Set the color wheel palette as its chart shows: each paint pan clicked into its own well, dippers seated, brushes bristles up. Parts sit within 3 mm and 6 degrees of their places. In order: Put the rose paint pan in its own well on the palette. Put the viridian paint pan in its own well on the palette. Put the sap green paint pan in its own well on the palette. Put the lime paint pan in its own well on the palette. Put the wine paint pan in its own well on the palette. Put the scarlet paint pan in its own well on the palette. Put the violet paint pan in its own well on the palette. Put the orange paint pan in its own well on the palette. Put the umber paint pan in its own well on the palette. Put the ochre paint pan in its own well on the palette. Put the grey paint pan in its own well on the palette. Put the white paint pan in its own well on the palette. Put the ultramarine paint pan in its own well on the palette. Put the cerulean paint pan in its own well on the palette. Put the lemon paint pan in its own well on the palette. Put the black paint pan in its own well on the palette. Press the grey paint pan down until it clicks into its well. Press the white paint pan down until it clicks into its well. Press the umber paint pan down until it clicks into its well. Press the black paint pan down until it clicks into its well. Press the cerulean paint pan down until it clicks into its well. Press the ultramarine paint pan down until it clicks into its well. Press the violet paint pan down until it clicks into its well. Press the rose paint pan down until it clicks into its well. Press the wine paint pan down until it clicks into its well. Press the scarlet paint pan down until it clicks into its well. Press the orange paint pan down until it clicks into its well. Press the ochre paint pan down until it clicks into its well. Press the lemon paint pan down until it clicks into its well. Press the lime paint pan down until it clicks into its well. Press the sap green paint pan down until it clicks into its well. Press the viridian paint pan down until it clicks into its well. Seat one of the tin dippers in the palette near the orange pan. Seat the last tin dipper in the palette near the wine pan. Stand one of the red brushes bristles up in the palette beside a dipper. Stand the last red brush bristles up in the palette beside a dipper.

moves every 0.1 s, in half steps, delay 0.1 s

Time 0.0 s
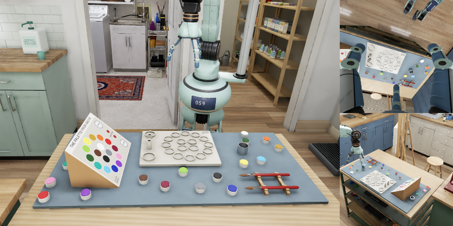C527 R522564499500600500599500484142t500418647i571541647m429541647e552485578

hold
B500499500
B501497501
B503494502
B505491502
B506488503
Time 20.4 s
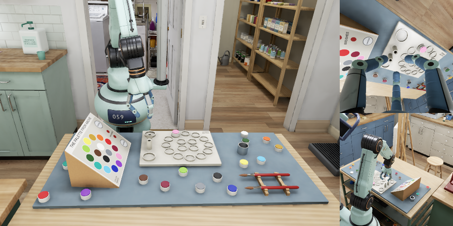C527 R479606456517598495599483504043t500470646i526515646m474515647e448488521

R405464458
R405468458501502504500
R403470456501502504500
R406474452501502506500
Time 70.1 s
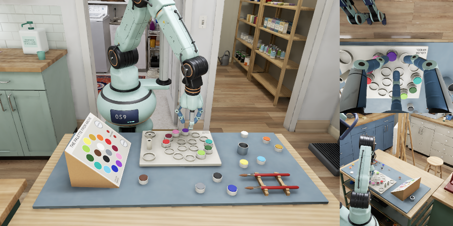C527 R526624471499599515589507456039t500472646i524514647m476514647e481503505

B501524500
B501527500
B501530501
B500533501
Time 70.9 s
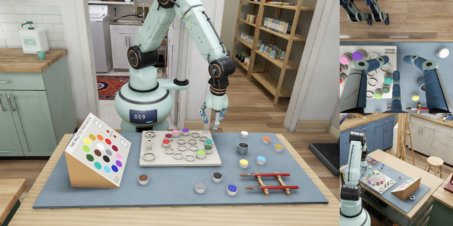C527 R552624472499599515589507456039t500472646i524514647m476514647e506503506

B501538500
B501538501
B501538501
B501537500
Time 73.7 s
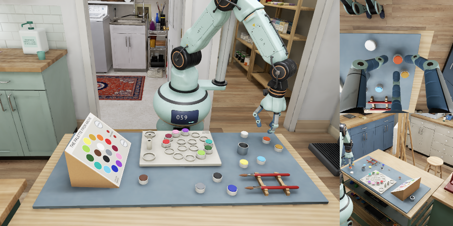C527 R608627469500600506589503455043t500470647i526515647m475515647e561505508

R503520496
R500508500
hold
hold
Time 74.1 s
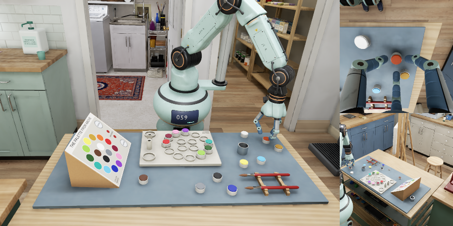C527 R609632467500600500589500454043t500470646i526515647m474515647e563506507

hold
R500514500
R498526500
R498528500
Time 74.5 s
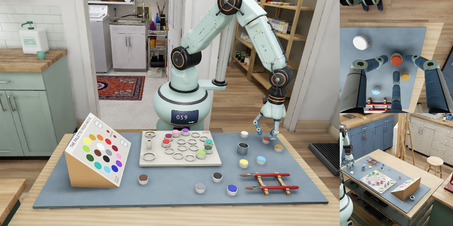C527 R608634467500600500589500454043t500470646i526515647m474515647e564507506

R500522500t500506500i495497500m506497500
R500514502t500503500i498499499m502499499
Rt500505498i492496497m508496497
R500502500t500505500i496497500m505497500
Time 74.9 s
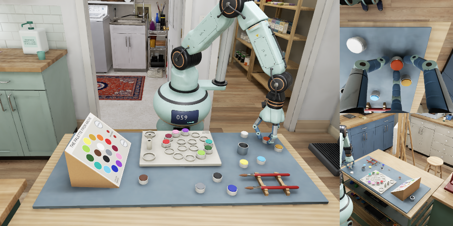C527 R608638467500600500589500454037t500474647i523514647m477513647e566509505

Rt500504501i497498501m503498501
Ri503501501m497501501
Rt500502500
R498498500t500505498i494497498m507496498
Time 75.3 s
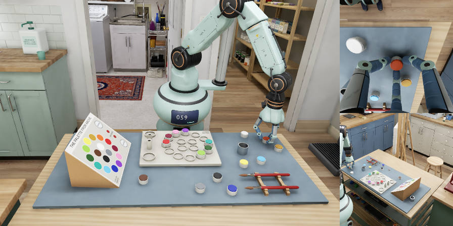C527 R608638467500600500589500454030t500478647i521512646m480512647e566510504

R488488496t500510495i486492494m515492494
R475478494t500512495i482490492m519489492
R447472486t500511495m516491492
R422470479
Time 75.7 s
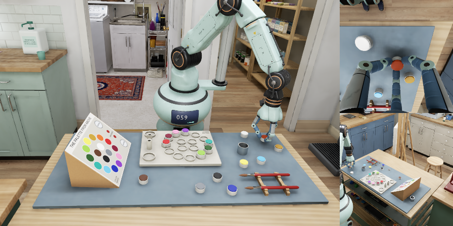C527 R604635466500600500589500455025t500481646i520510646m482510646e563508505

R407474475
R403478474
R403482474
R399484473
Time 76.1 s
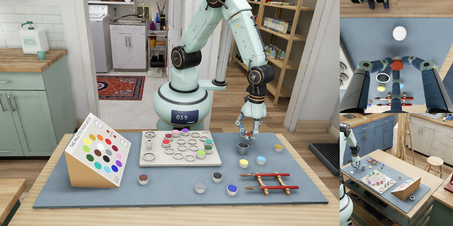C527 R584630461500600500589500455025t500481646i519510646m482510646e552501506

R399484473
R401486474
R399490473
R399490473
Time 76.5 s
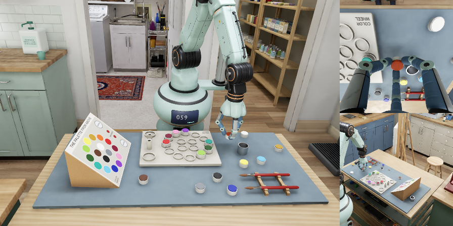C527 R565627455501600500589499455025t500481646i519510646m482510646e541498507

R401492474
R399494471
R399494471
R399496473
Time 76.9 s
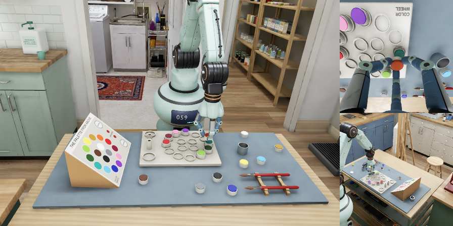C527 R540625448501600500589499455025t500481646i519510646m482510646e531497506

R399500473
R401502474
R405506474
R411512475
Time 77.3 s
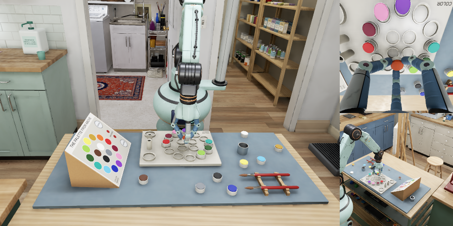C527 R521625443501600500589499455025t500481646i519510646m482510646e523499503

R434518482
R459520490
R482514495
R496506497
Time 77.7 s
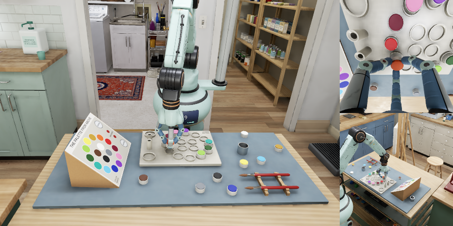C527 R505629439501600500589500454025t500481646i519510646m482510646e516502498

R500502500
hold
hold
R502512500
R500522500
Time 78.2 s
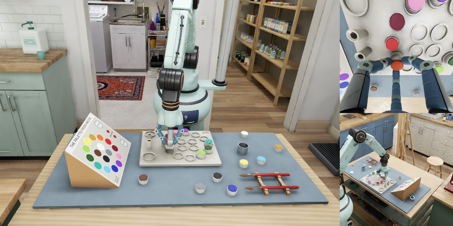C527 R505629439500600500589500454025t500481646i519510646m482510646e516503497

R500524500
R500518500
R500510500
R500504500t500508497i488494495m512493494
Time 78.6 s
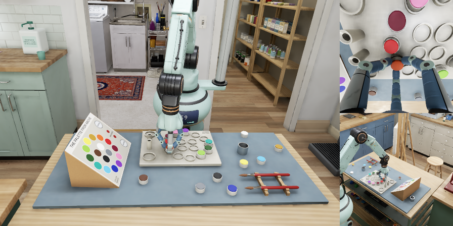C527 R505634439500600500589500454025t500481646i519510646m482510646e516505495

Rt500503499i496498498m504498498
Rt500499500i501501500m499501500
R500502500t500497500i503502500m497502500
Rt500495500i504503500m496503500
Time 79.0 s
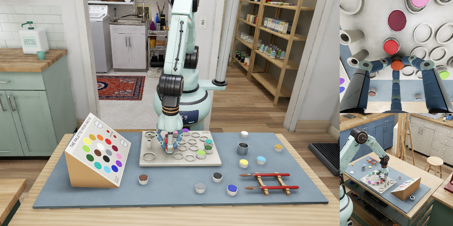C527 R505634439500600500589500454026t500480646i520510646m481510646e516505495

Ri503502500
Rt500496500i501501500m497502500
Rt500497500
Ri500501500m499501500
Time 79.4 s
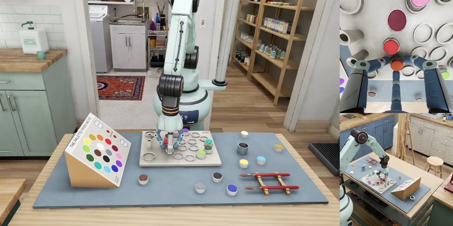C527 R505634439500600500589500454036t500474646i524513646m477513646e516505495

Ri500501501
hold
Rt500499500
hold
R500498500t500497501i502501500m498502501
R500482500
R497466493500502500500m498501500
R486456474500504500500
